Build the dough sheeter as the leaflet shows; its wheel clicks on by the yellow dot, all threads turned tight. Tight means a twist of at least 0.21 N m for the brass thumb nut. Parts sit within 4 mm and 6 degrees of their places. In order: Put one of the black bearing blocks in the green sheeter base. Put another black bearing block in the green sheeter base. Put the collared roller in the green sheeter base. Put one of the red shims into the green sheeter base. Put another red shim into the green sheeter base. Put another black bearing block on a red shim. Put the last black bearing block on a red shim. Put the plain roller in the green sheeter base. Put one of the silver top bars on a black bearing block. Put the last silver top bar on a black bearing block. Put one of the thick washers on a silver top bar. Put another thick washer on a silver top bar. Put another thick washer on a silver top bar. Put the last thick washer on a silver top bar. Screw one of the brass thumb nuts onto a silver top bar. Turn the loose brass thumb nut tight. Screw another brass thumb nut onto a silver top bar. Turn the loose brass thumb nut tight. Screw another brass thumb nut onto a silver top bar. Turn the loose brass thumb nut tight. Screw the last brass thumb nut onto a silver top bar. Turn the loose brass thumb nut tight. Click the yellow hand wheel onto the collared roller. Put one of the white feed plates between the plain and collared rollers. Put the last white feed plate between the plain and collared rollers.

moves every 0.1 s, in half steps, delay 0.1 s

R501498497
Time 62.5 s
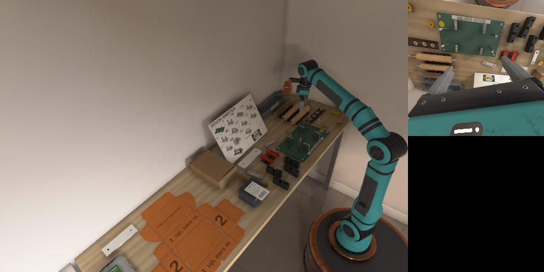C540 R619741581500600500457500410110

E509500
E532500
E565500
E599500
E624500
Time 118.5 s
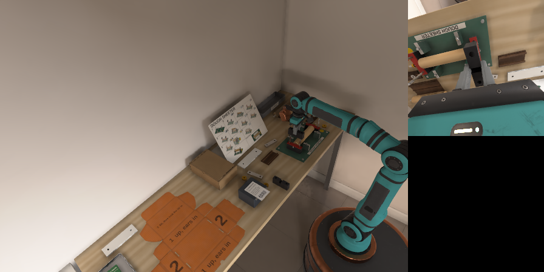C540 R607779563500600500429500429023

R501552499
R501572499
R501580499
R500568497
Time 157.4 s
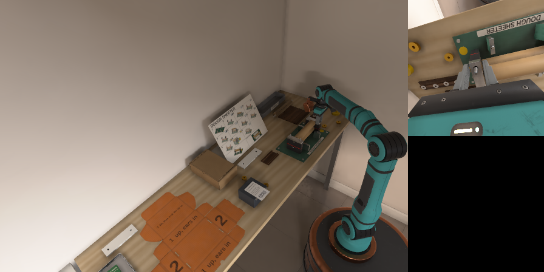C540 R655793599500600499429499430030

R501468499
R500442503
R501418510
R503422528500500500503
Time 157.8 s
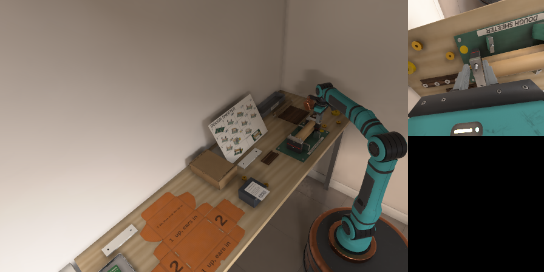C540 R655788599500600499429500430030

R503450554
R503498576
R504542596
R504572602
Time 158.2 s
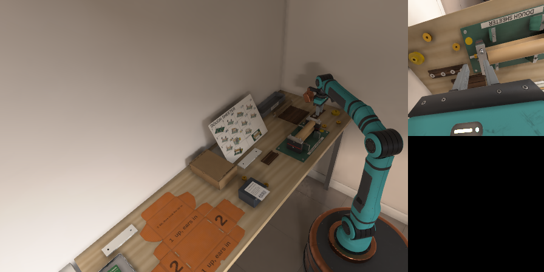C540 R655779607500600499429499430033

R505586603
R505592595503498500500
R505596586
R503590565
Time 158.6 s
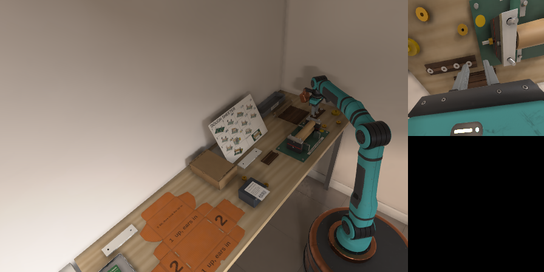C540 R656793626500600499429499430033

R501578541
R501552518
hold
R501506499
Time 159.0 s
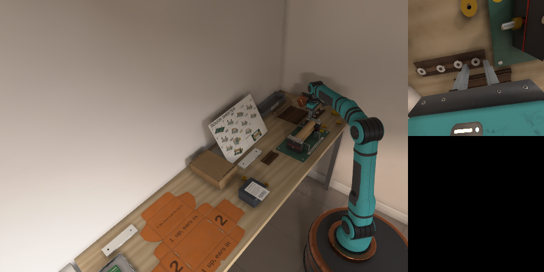C540 R656808635500600500429500429033

hold
hold
R500508497
R500518497
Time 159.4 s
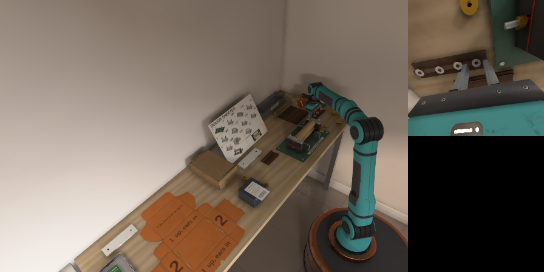C540 R656809635500600500429500429033

R500522497
R500518497
R500510497
hold
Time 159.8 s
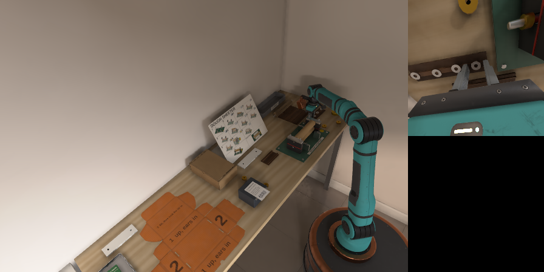C540 R656813635500600500429500429033

hold
R500496497500500500484
hold
hold
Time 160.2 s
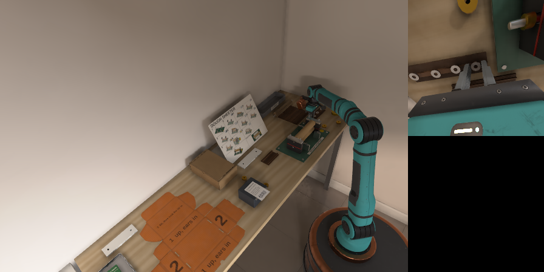C540 R656814635500600500429500429021

hold
hold
R501498499500500500495
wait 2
R501480496
R500460494
R493428482
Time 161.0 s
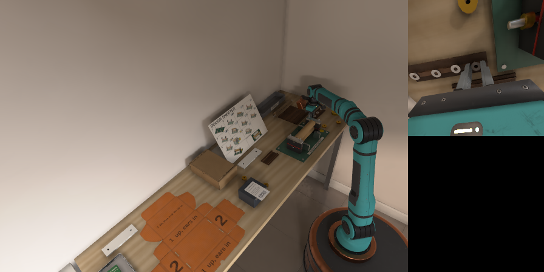C540 R656812635500600500429500429021

R483406466
R473394448
R466396435
R459400425
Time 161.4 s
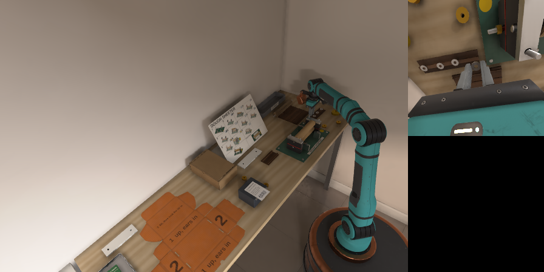C540 R653797629500600500429500429021

R458406421
R460424424
R466446432
R477482452
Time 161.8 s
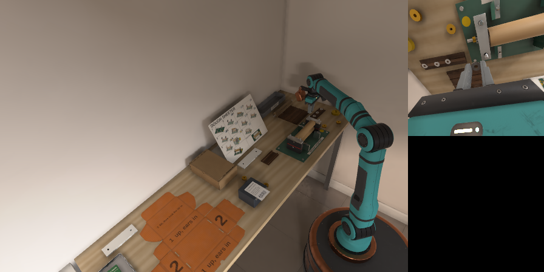C540 R645782616500600500429500429021

R484508470
R494516486
hold
R501500496
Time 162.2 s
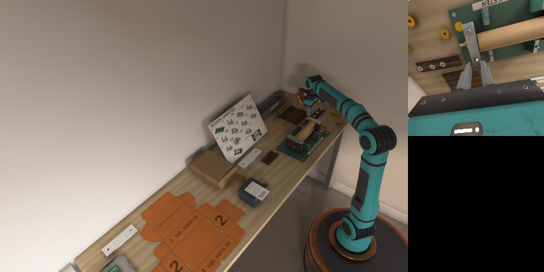C540 R643783611500600500429500429021

hold
hold
R501502496497500497500
R503506494493500496500
R503506494493500496500
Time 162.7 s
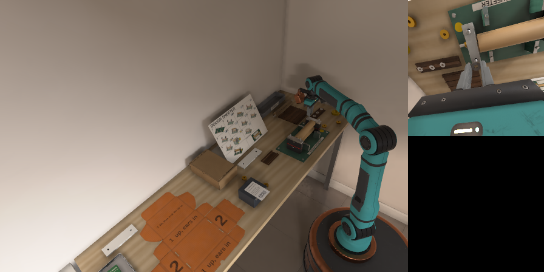C540 R643783611501600499429500429021

R503506494
R501508496
R501516496
R501524499
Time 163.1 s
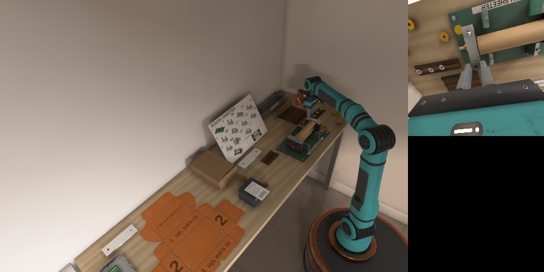C540 R643785611502600496429499429021

R501530499
R500526497
hold
hold
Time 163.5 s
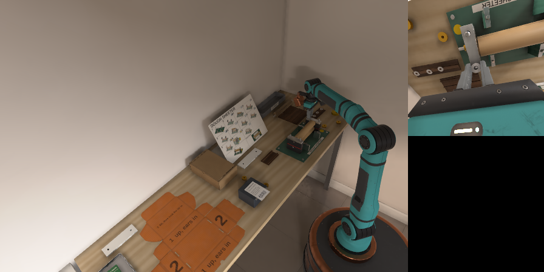C540 R643788611502600497429499429020

hold
R500492497
R500478497
R500462497
R500454497
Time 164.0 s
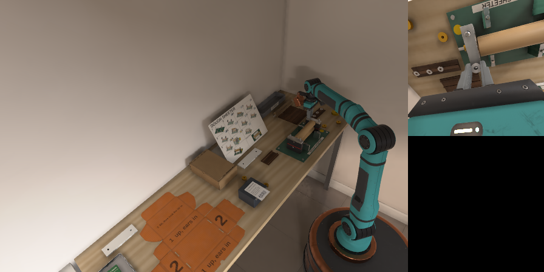C540 R643788611503600496429499429020

R500466497
hold
hold
hold
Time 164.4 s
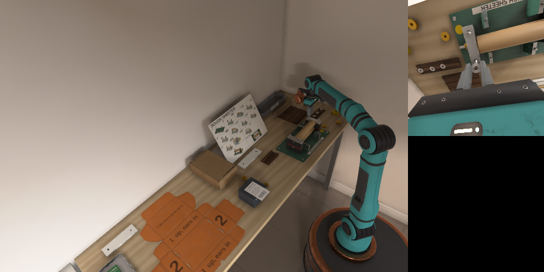C540 R643782611502600496429499429020

R501496499499500499500
R503500497490500490500
R503504497480500480500
R501506496472500472500
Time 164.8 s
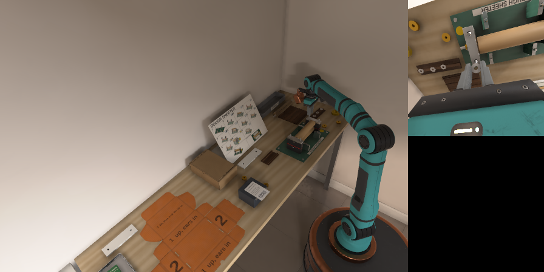C540 R643782610505600493429499429020

R501506496469500469500
R501504496469500469500
R503504494469500469500
R501504496472500472500
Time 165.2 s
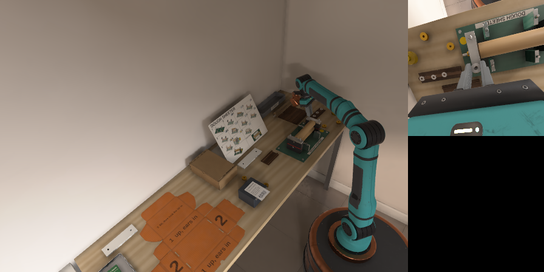C540 R643784610523594476429499429020

R503504497482500482500
R503502497
R501504496
R501508496
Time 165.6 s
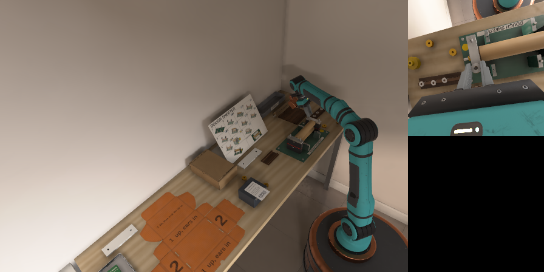C540 R644785610533588466429499430020

R500510497
R501508499
hold
hold
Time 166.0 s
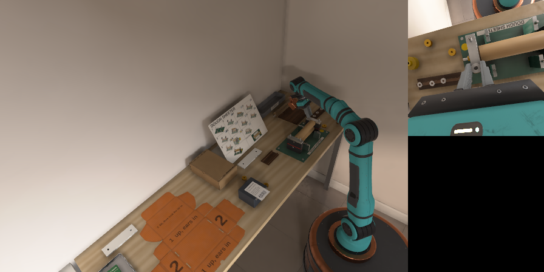C540 R643787610533588466429499430020

hold
R500506497
R500514497
R500514497
hold
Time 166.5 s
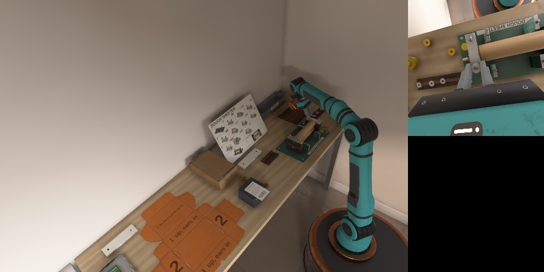C540 R643788610532588466429499430020

R500504497500500500500
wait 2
R500492497
R500478497
R500464497
